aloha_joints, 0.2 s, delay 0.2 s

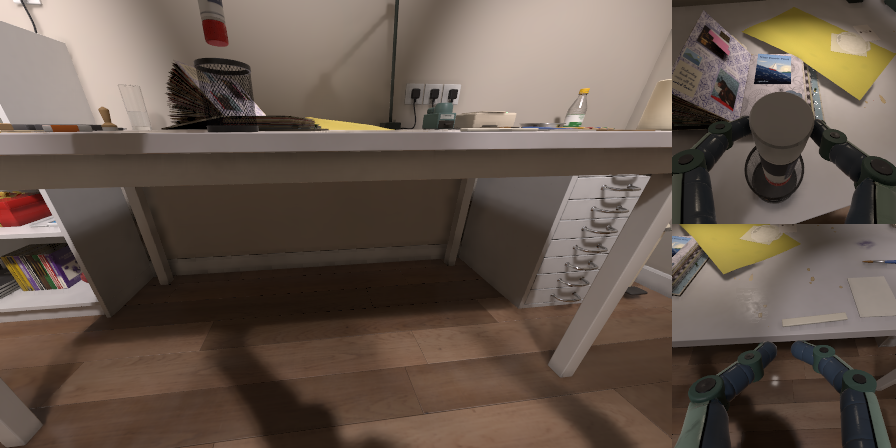R joints 105 22 -39 110 67 -90 122, 467 20 964, 61 61 -50, 71 -71 0, 7, tips 0 -9 97, 0 9 97. L joints 134 95 -52 114 -108 104 -59, 326 451 997, 76 41 -50, 47 -88 -1, 28, tips 0 18 96, 0 -21 96. Torso joints 90. Head 39 23. Camera 118 59 756, 72 58 -39, 63 -78 0
[2.338, 1.656, -0.914, 1.993, -1.888, 1.809, -1.032, 0.34, 0.000, 0.018, 0.096, 0.000, -0.021, 0.096, 1.828, 0.377, -0.678, 1.925, 1.171, -1.571, 2.128, 0.09, 0.000, -0.009, 0.097, 0.000, 0.009, 0.097, 0.090, 0.676, 0.400]

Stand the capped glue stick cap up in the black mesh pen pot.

[2.319, 1.697, -0.937, 2.021, -1.879, 1.760, -1.019, 0.16, 0.000, -0.008, 0.083, 0.000, 0.016, 0.075, 1.828, 0.377, -0.678, 1.925, 1.171, -1.571, 2.128, 0.09, 0.000, -0.010, 0.096, 0.000, 0.009, 0.097, 0.090, 0.676, 0.399]
